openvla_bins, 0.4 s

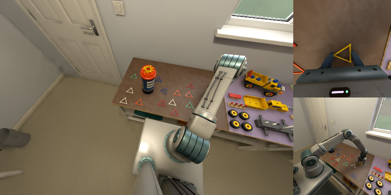R 585 -30 915, 0 49 87, 97 21 -12, 56. Base. Camera 1538, 0 -49 -87

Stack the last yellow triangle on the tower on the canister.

118 115 106 128 126 125 108 128 128 128
